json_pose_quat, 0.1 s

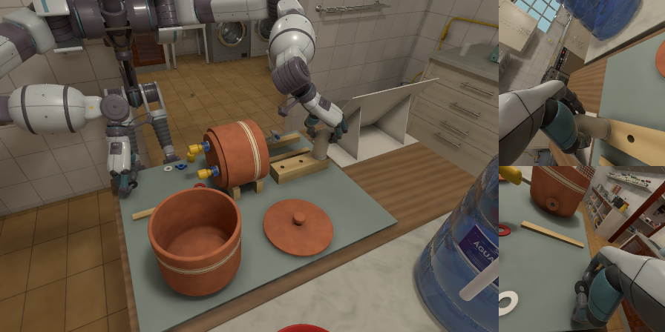R 618 -109 14, 0 0 -100, 92 -38 0, 16, tips 25 32 133, 26 82 135, 9 55 81. L 793 511 151, -27 28 -92, -70 -71 -1, 41, tips 21 -28 153, 30 -89 154, 5 -90 154. Base. Camera 1372 -52 656, -68 35 -64, 44 90 2
{"right": {"position": [0.618, -0.109, 0.014], "rotation": [0.001, 0.832, 0.555, 0.002], "gripper": 0.016, "thumb": [0.025, 0.032, 0.133], "index": [0.026, 0.082, 0.135], "middle": [0.009, 0.055, 0.081]}, "left": {"position": [0.793, 0.511, 0.151], "rotation": [0.079, -0.907, 0.371, 0.183], "gripper": 0.041, "thumb": [0.021, -0.028, 0.153], "index": [0.030, -0.089, 0.154], "middle": [0.005, -0.090, 0.154]}, "base": [0.000, 0.000, 0.000]}

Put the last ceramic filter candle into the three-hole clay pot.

{"right": {"position": [0.618, -0.110, 0.017], "rotation": [0.001, 0.832, 0.555, 0.001], "gripper": 0.012, "thumb": [0.025, 0.034, 0.132], "index": [0.026, 0.078, 0.134]}, "left": {"position": [0.793, 0.511, 0.162], "gripper": 0.026, "thumb": [0.024, -0.060, 0.143], "index": [0.029, -0.068, 0.148], "middle": [0.006, -0.078, 0.151]}}
